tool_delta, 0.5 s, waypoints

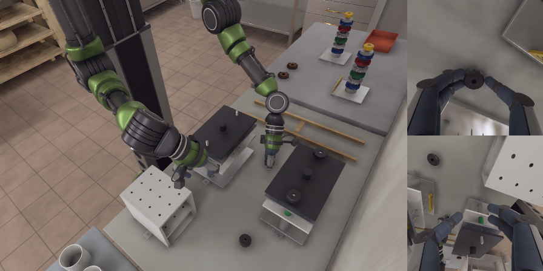R -65 583 407, 11 97 24, -97 5 24, 44, tips 0 -31 146, 12 30 147, -12 30 146. L 177 776 573, 0 100 0, -24 0 -97, 35, tips 0 26 145, 12 -26 146, -12 -26 146. Base. Camera 800, -6 73 68, 100 9 0

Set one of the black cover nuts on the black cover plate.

R500500500500500500501t500499500i500500500m500500500 L500500500500500500480t500492499i500507499m500507499 B500500500
